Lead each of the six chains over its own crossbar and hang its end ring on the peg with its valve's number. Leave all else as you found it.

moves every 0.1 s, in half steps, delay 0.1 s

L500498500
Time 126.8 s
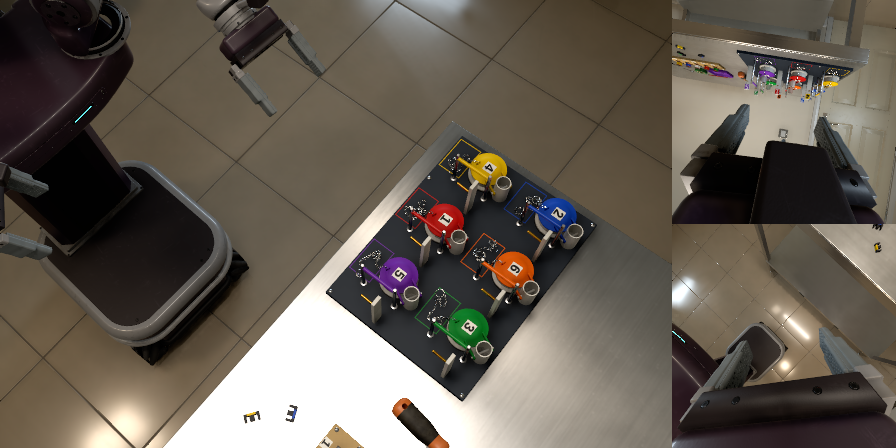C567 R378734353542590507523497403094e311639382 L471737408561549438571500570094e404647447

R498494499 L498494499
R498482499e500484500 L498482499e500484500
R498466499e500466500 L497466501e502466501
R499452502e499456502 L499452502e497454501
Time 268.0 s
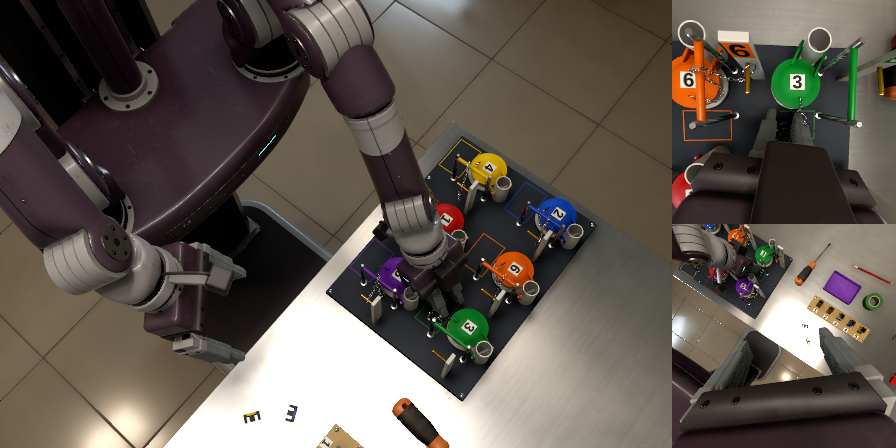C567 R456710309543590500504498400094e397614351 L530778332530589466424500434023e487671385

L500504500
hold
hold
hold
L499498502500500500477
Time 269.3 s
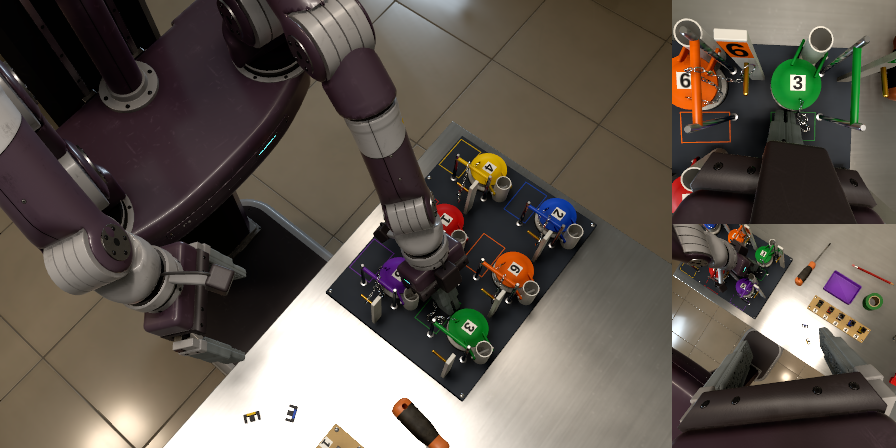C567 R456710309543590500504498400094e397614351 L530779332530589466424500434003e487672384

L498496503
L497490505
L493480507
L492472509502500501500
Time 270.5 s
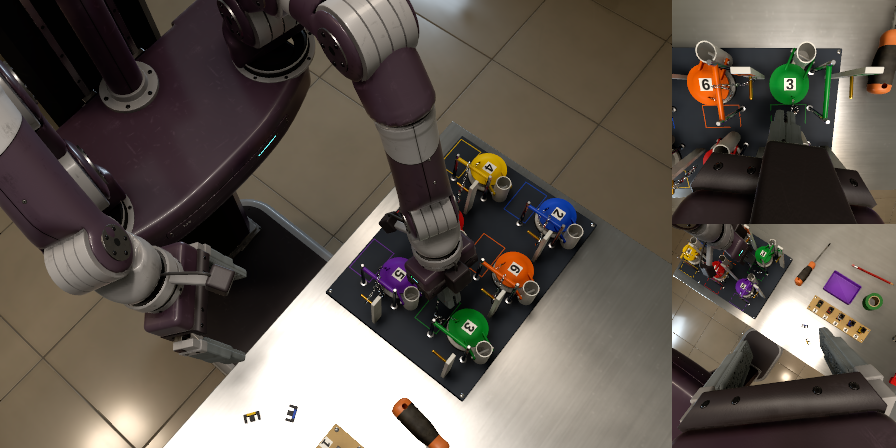C567 R456710309543590500504498400094e397615351 L529767331518596480423501436003e498651369

L504478483515504514500
L503470481510504511500
L503466481504504505500
L505466482493504496500
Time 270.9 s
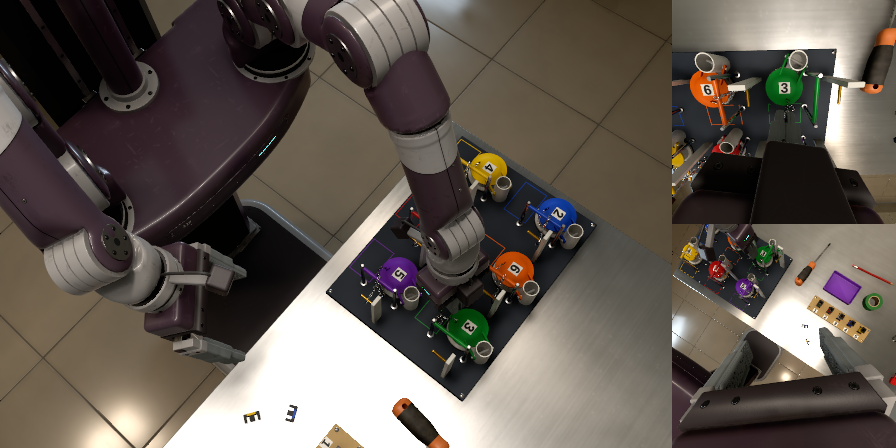C567 R456710309543590500504498400094e396615351 L529762327509599489422500438003e501649365

L504466483483504489500
L500466486476504482500
L498466485471504479500
L497466486471504479500
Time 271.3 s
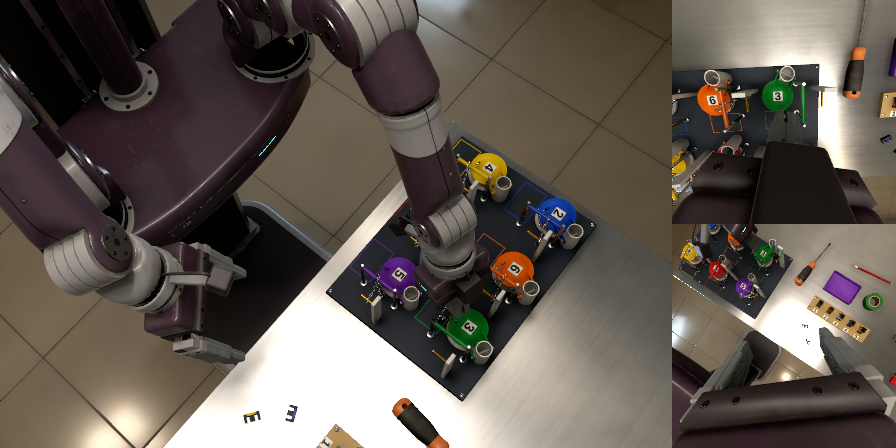C567 R456710309543590500504498400094e396615351 L530756324518595476420500441003e498644368

L497466486471504479500
L495468482471504479500
L490470479471506479500
L483476475472508480500
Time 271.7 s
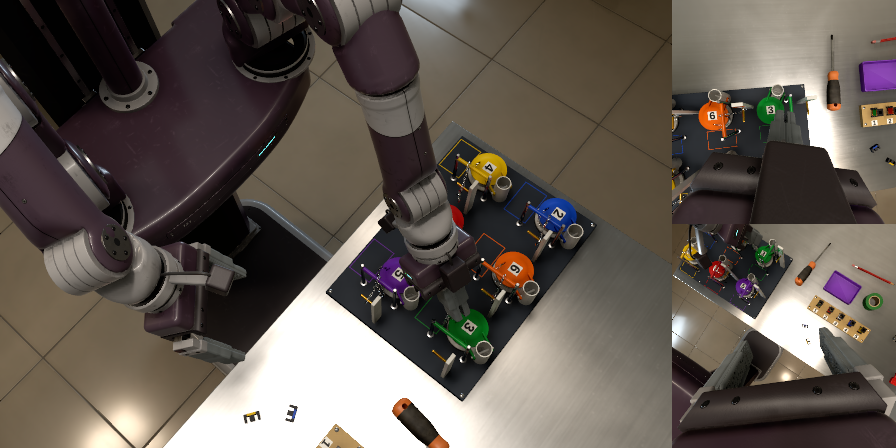C567 R456710309543590500504498400094e397615351 L529749320531584456418500443003e494639371

L475484472475508484500
L471494472479510489500
L467504474485510493500
L470514481493510496500
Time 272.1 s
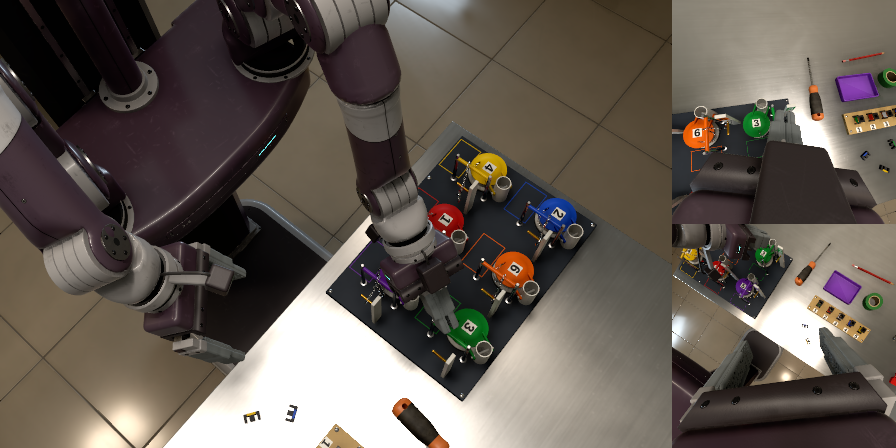C567 R456710309543590500504498400094e396615351 L524747314536572441414500449003e491640370

L473518487497508498500
L476520497498506499500
L481520504
L486518507500502500500
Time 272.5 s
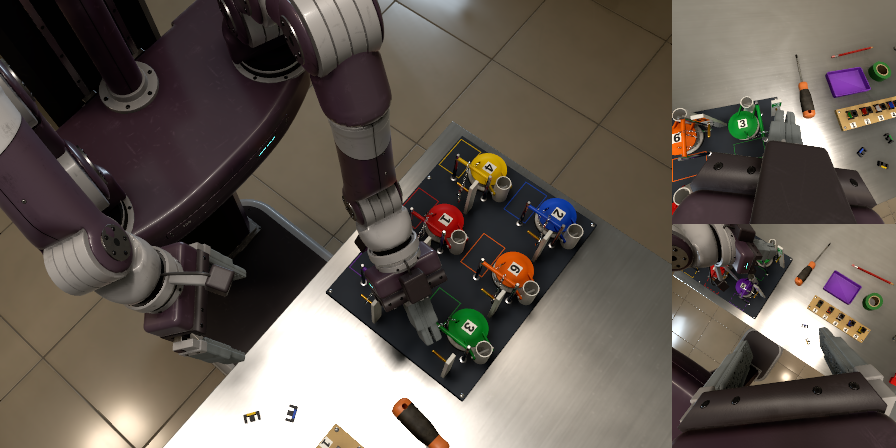C567 R456710309543590500504498400094e396615351 L519751311534570437412500453003e490644366

L490516508
L494510506
L497506505
hold
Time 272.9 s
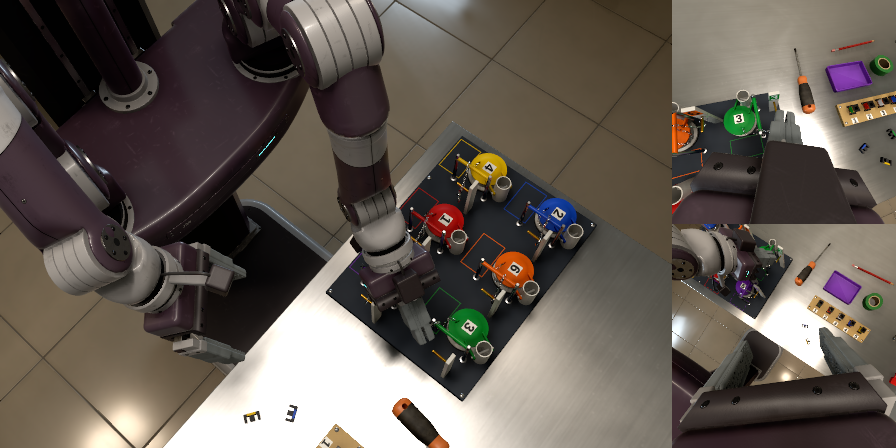C567 R456710309543590500504498400094e396615351 L517754312533570437412500453003e490646364

hold
hold
hold
hold
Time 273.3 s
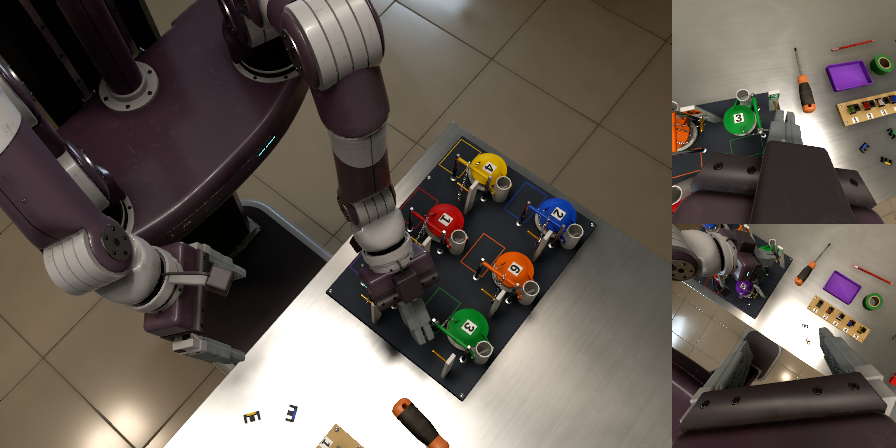C567 R456710309543590500504498400094e396615351 L517754312533570437412500453003e490647364

hold
hold
hold
hold
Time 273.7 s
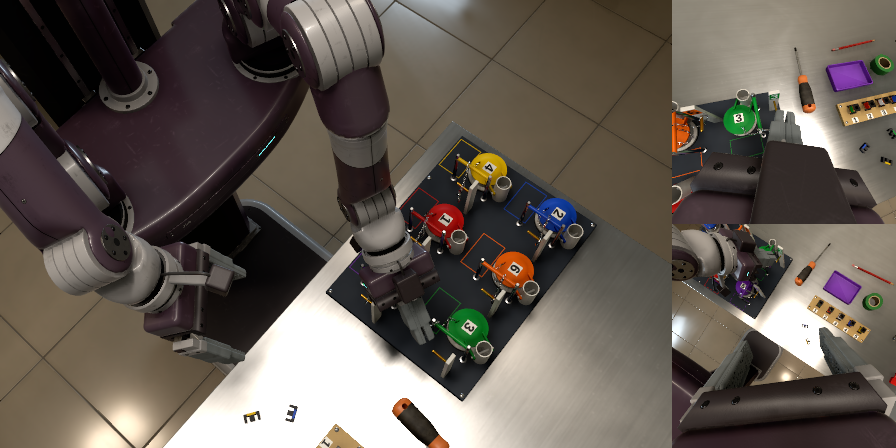C567 R456710309543590500504498400094e396615351 L517754312533570437412500453003e490647364

hold
hold
hold
hold
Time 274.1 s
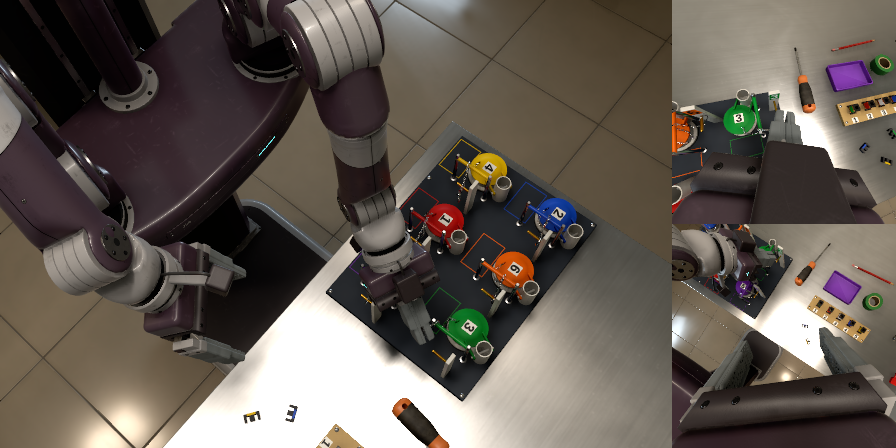C567 R456710309543590500504498400094e396615351 L517754312533570437412500453003e490647364

hold
hold
hold
hold
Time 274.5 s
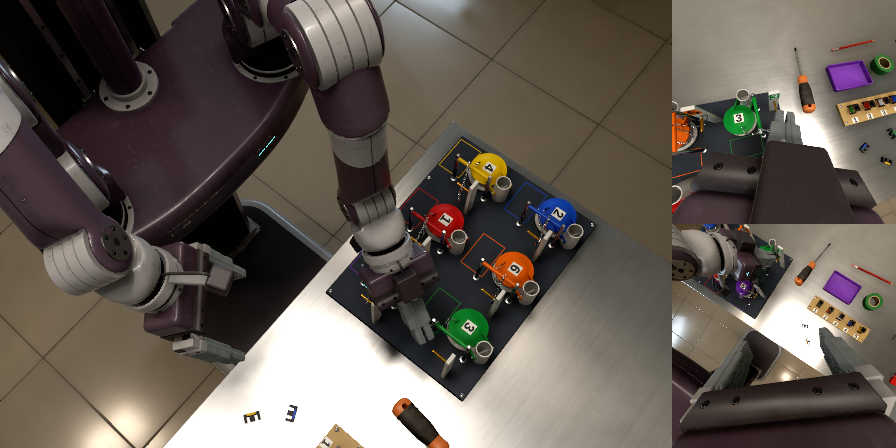C567 R456710309543590500504498400094e396615351 L517754312533570437412500453003e490647364

hold
hold
hold
hold
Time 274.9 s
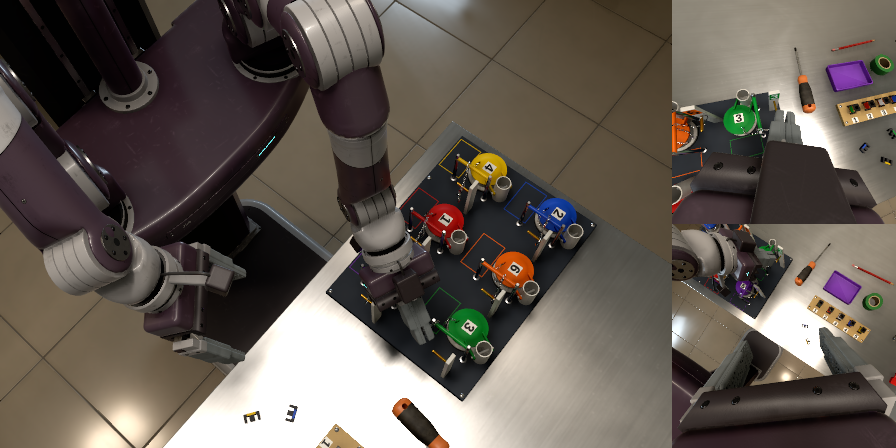C567 R456710309543590500504498400094e396615351 L517754312533570437412500453003e490647364

hold
hold
hold
hold
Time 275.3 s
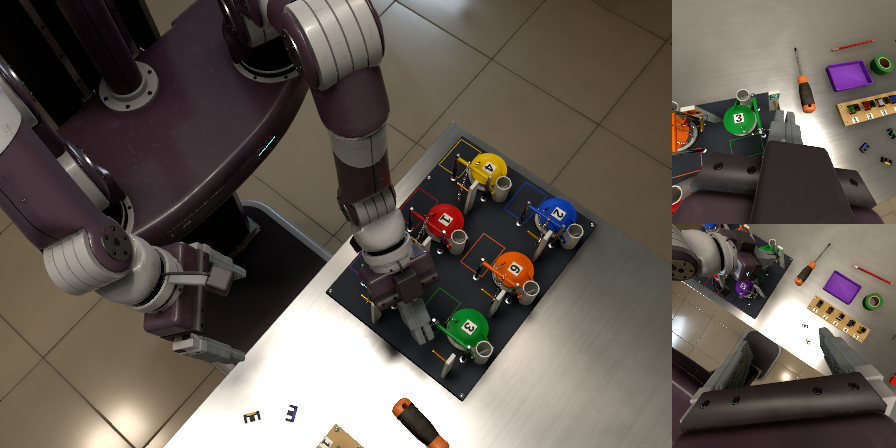C567 R456710309543590500504498400094e396615351 L517754312533570437412500453003e490647364

hold
hold
hold
hold
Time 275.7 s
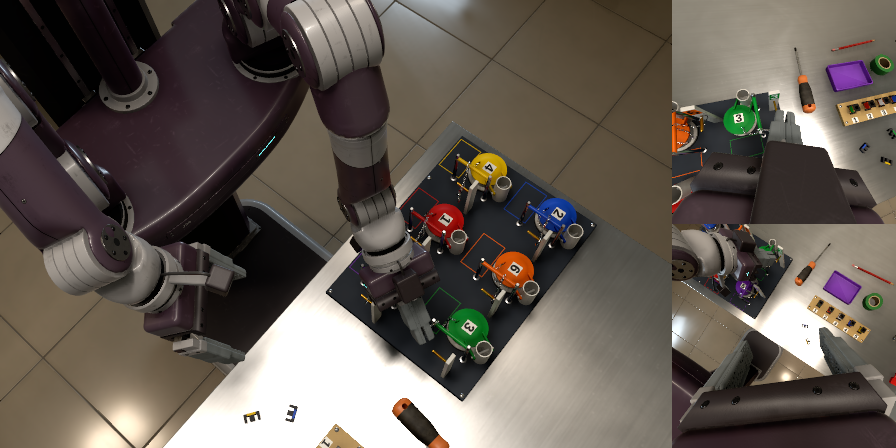C567 R456710309543590500504498400094e396615351 L517754312533570437412500453003e490647364

hold
hold
hold
hold
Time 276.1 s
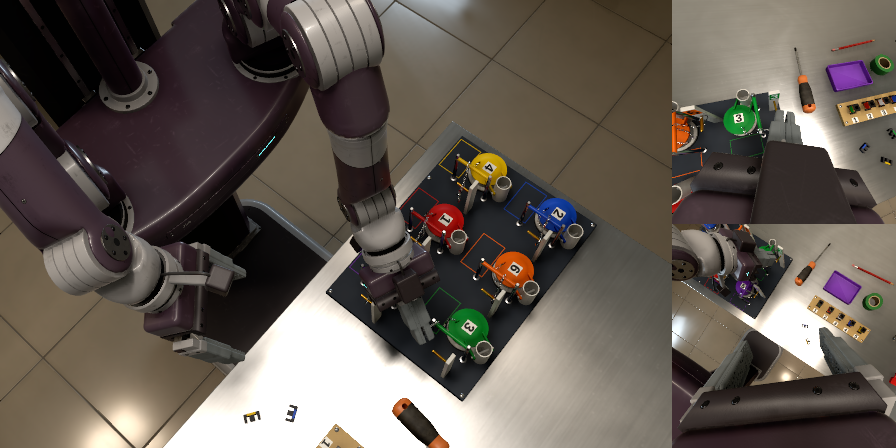C567 R456710309543590500504498400094e396615351 L517754312533570437412500453003e490647364

hold
hold
hold
hold
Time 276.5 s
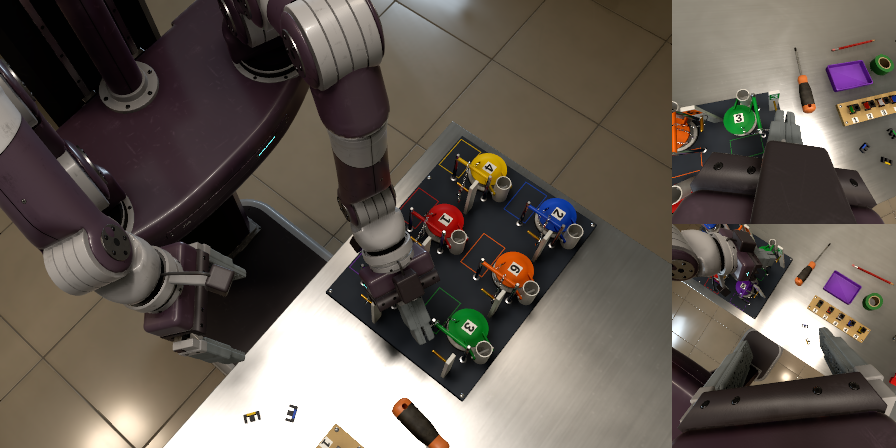C567 R456710309543590500504498400094e396615351 L517754312533570437412500453003e490647364

hold
hold
hold
hold
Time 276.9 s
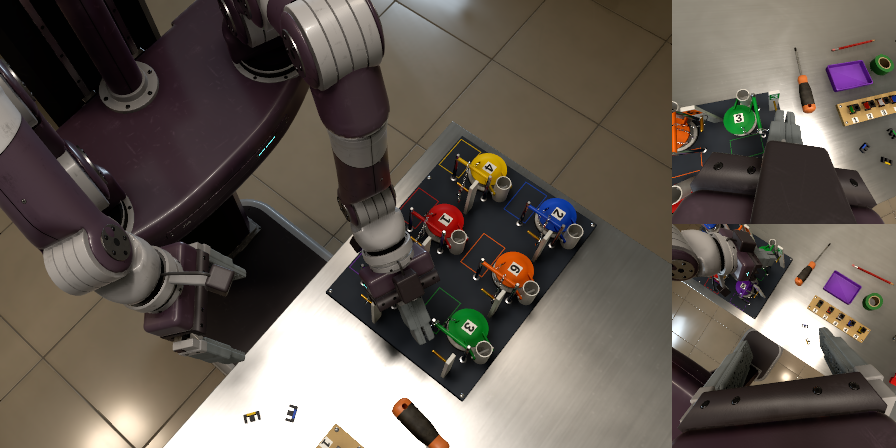C567 R456710309543590500504498400094e396615351 L517754312533570437412500453003e490647364

hold
hold
hold
hold
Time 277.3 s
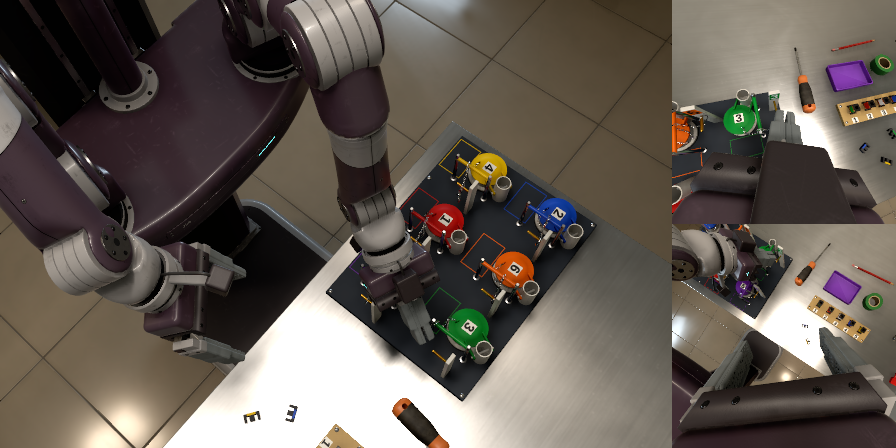C567 R456710309543590500504498400094e396615351 L517754312533570437412500453003e490647364

hold
hold
hold
hold
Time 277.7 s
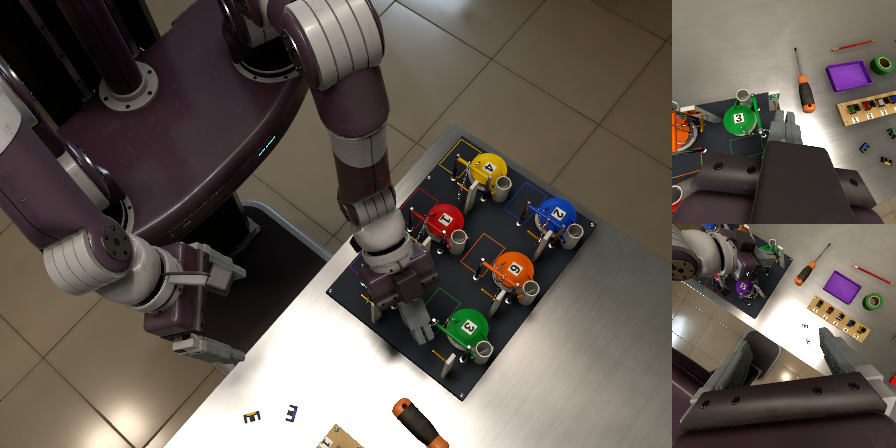C567 R456710309543590500504498400094e396615351 L517754312533570437412500453003e490647364

hold
hold
hold
hold
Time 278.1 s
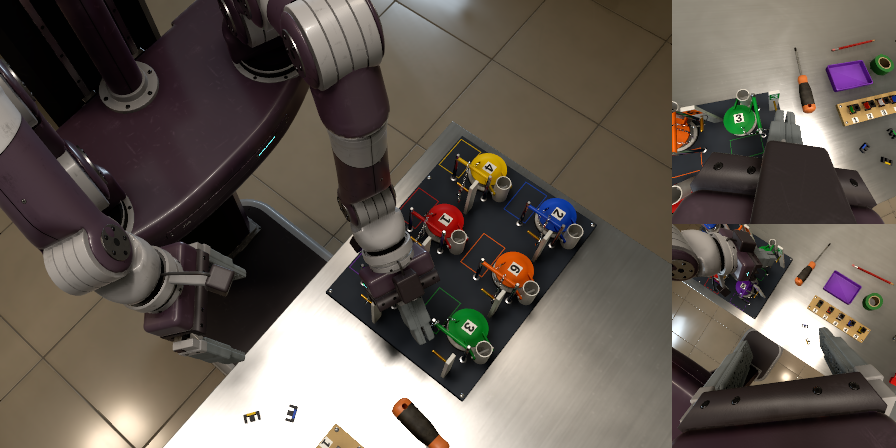C567 R456710309543590500504498400094e396615351 L517754312533570437412500453003e490647364

hold
hold
hold
hold
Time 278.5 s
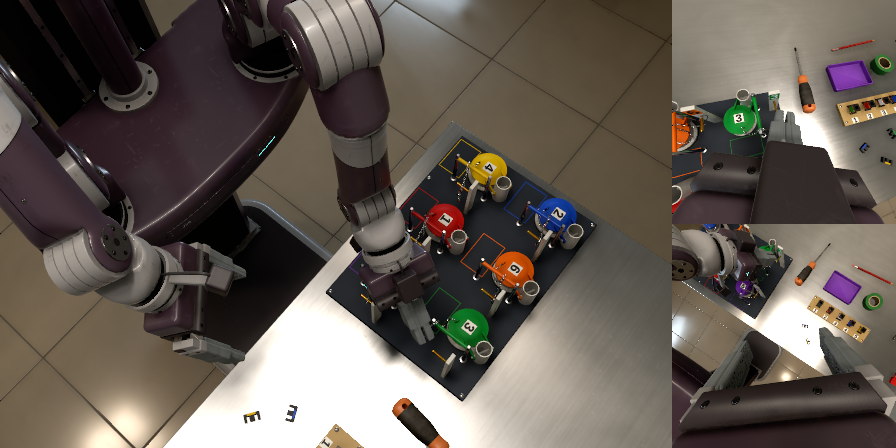C567 R456710309543590500504498400094e396615351 L517754312533570437412500453003e490647364

hold
hold
hold
hold
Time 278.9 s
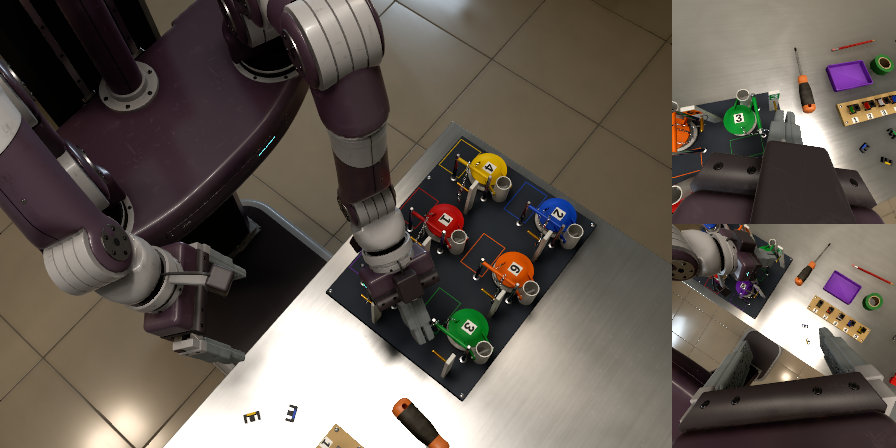C567 R456710309543590500504498400094e396615351 L517754312533570437412500453003e490647364

hold
hold
hold
hold
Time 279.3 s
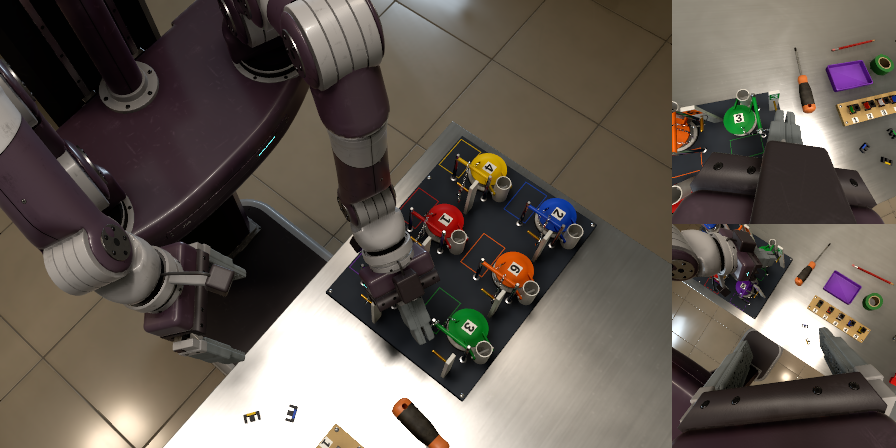C567 R456710309543590500504498400094e396615351 L517754312533570437412500453003e490647364

hold
hold
hold
hold
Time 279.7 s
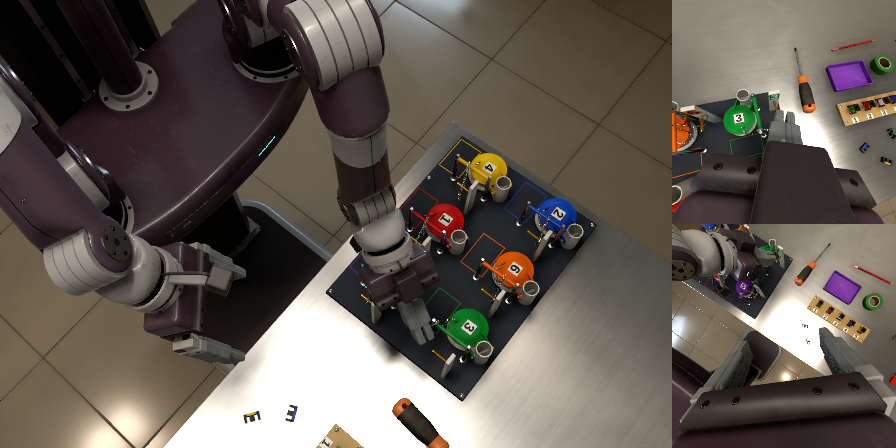C567 R456710309543590500504498400094e396615351 L517754312533570437412500453003e490647364

hold
hold
hold
hold
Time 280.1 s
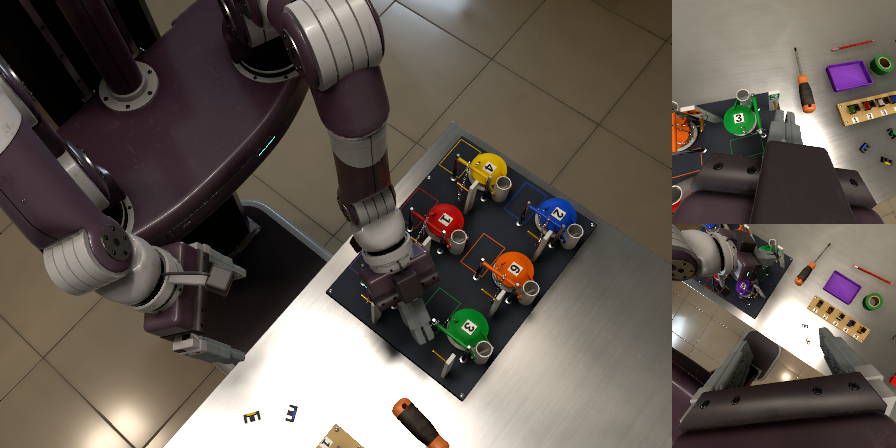C567 R456710309543590500504498400094e396615351 L517754312533570437412500453003e490647364

hold
hold
hold
hold
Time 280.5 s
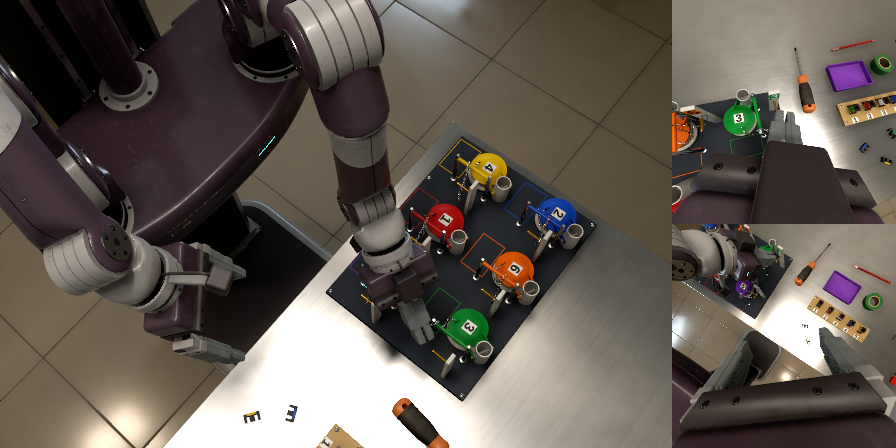C567 R456710309543590500504498400094e396615351 L517754312533570437412500453003e490647364

hold
hold
hold
hold
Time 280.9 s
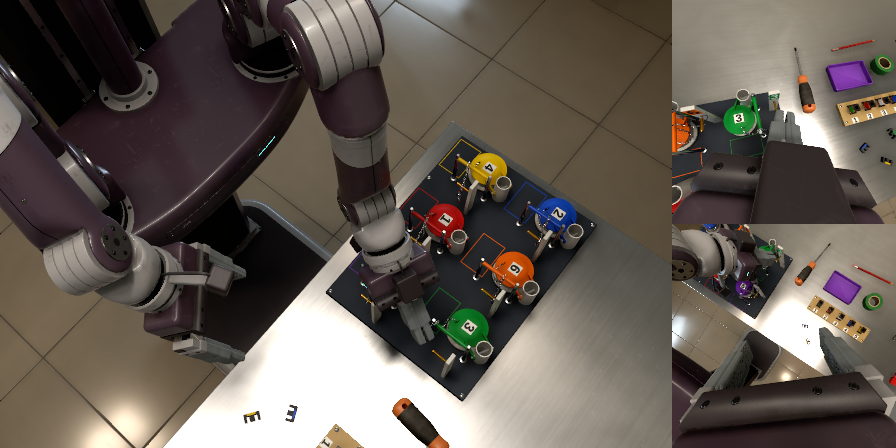C567 R456710309543590500504498400094e396615351 L517754312533570437412500453003e490647364

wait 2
L500500500
L501502498496500500500
L504506493492500497500
L507508493490500496500
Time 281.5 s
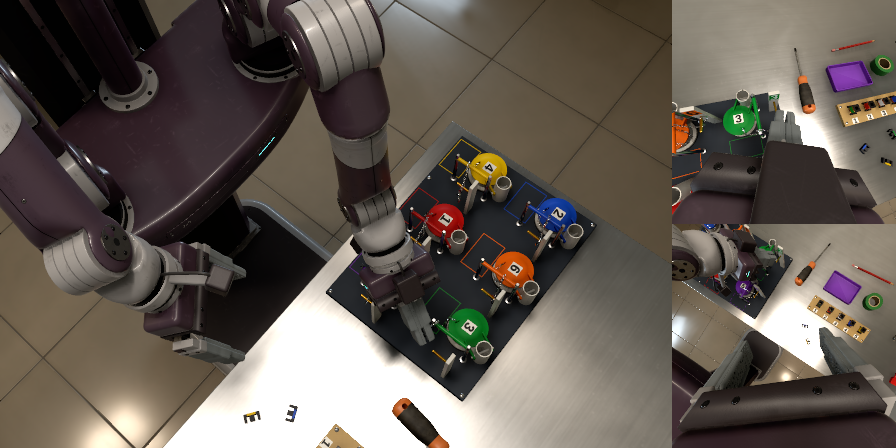C567 R456710309543590500504498400094e396615351 L517754312533570436412500453003e490647363

L508510491490500494500
L507508493490500494500
L504506493493500496500
L502502497494500498500
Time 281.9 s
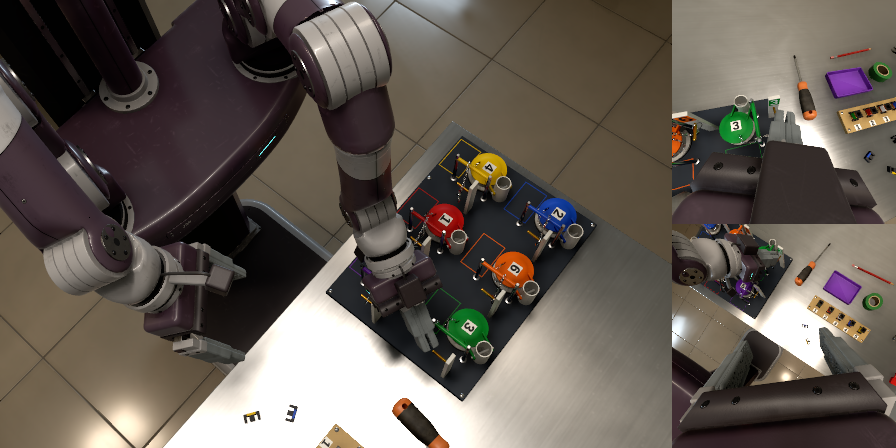C567 R456710309543590500504498400094e396615351 L519757310536564432412500453003e492652361

L500502500
hold
L500498500
hold
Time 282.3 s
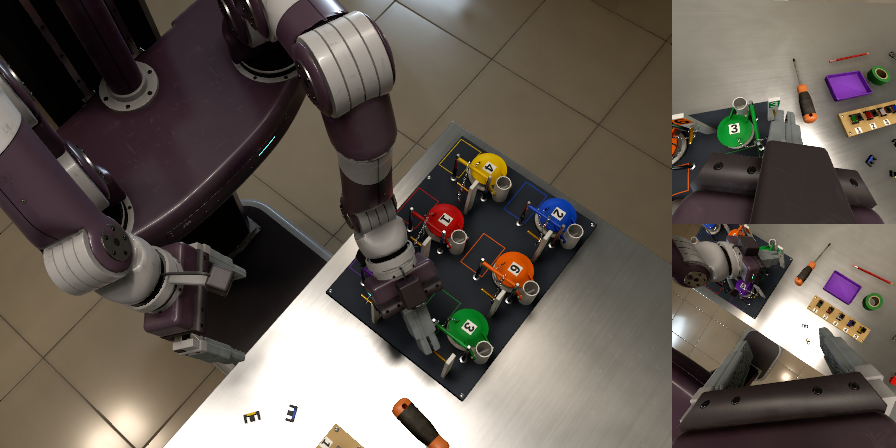C567 R456710309543590500504498400094e396615351 L519757309536562430412499453003e493654360

L499498502
hold
hold
hold
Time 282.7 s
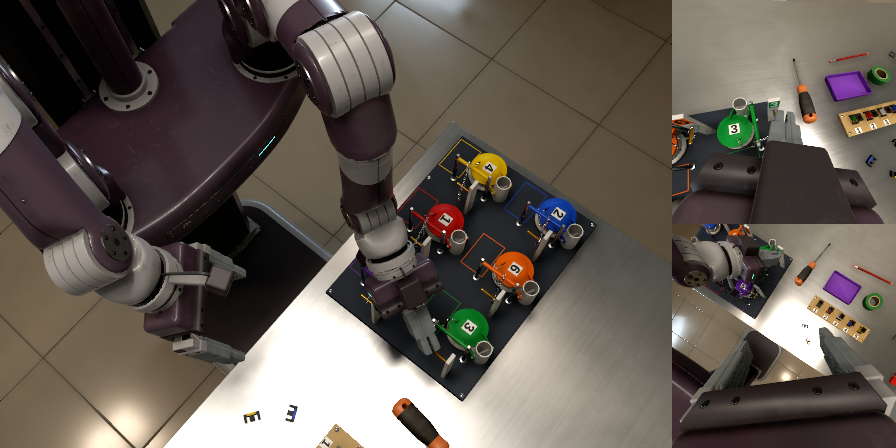C567 R456710309543590500504498400094e396615351 L519757309536562430412499453003e493654360

hold
hold
hold
hold
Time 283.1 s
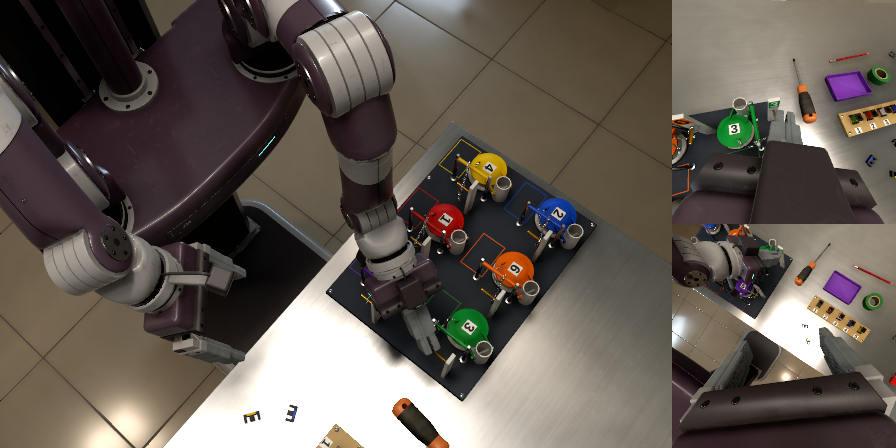C567 R456710309543590500504498400094e396615351 L519757309536562430412499453003e493654360

L502498501
L504498498
L505498496
L508498495
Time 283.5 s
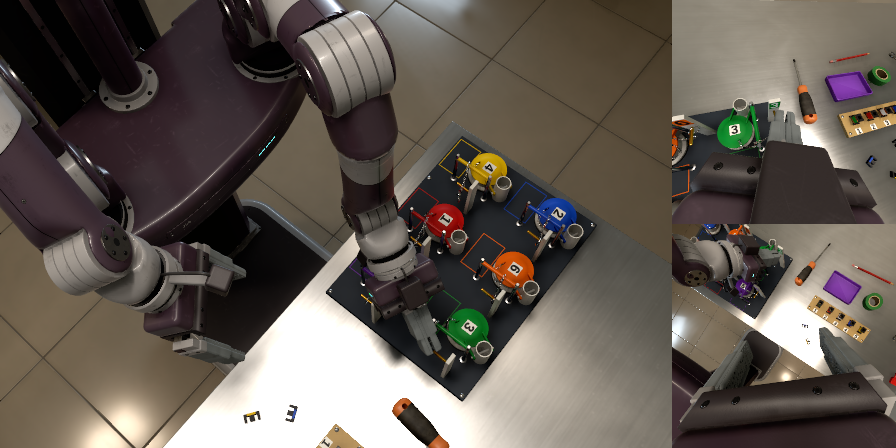C567 R456710309543590500504498400094e396615351 L520757309536562430412499453003e493654360

L508498495
L508496495500498500500
L508496495
L508496495
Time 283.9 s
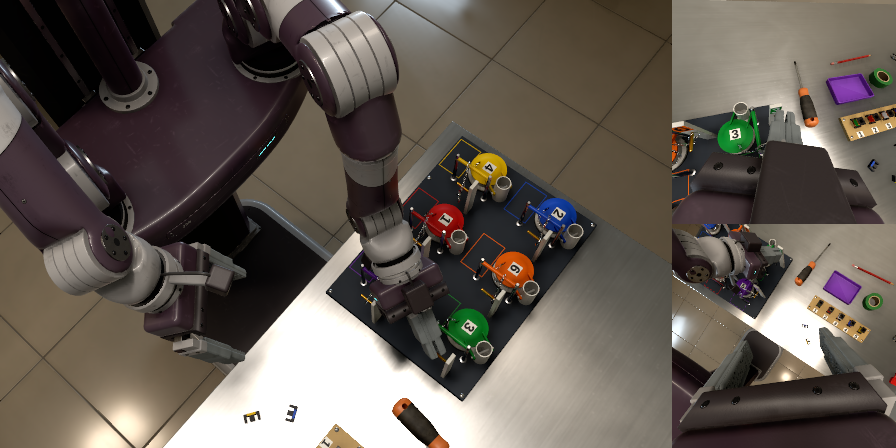C567 R456710309543590500504498400094e396615351 L522757307537562431412499453003e493654360

L508496498
L508496503500498500500
L507498504
L504498505
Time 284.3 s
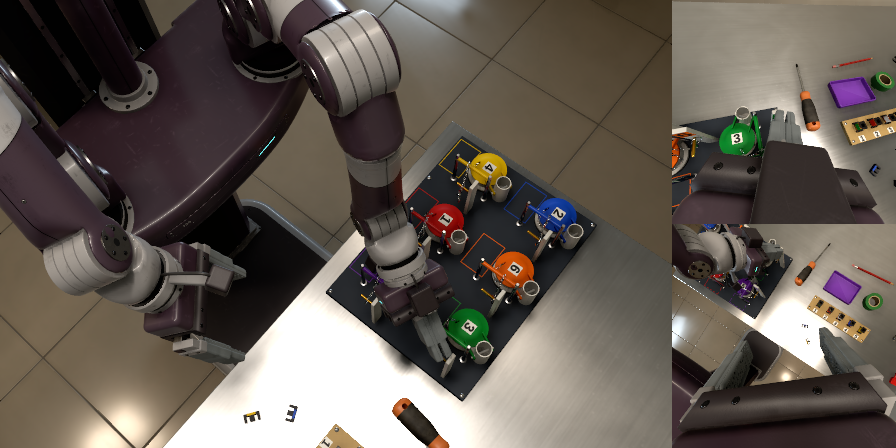C567 R456710309543590500504498400094e396615351 L523757307537562431412499452003e494654360

hold
hold
hold
hold
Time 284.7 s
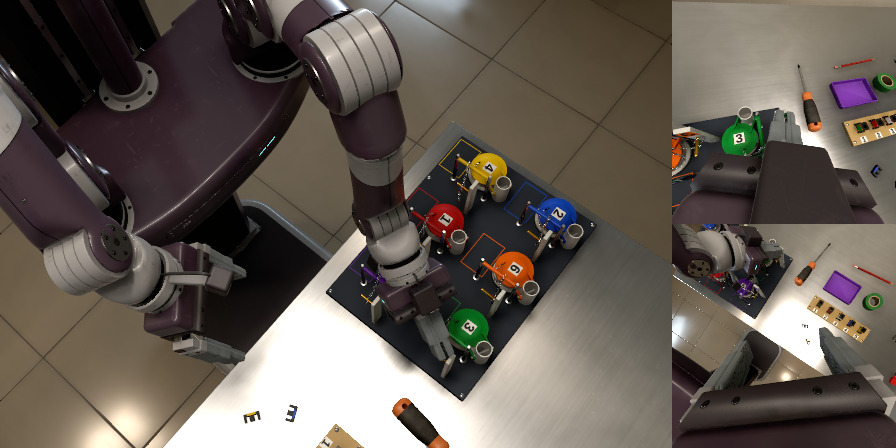C567 R456710309543590500504498400094e396615351 L524757307538562431412500452003e494654361

hold
hold
hold
hold
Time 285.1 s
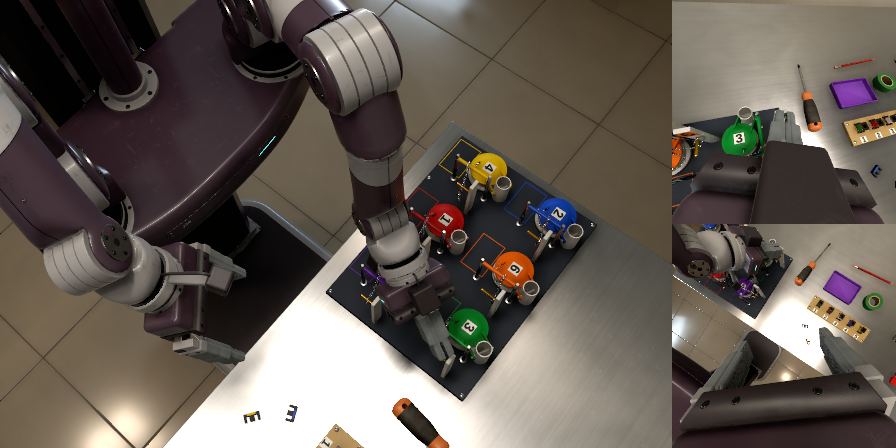C567 R456710309543590500504498400094e396615351 L524757307538562431412500452003e494654361

hold
hold
hold
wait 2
L499498502498498499511
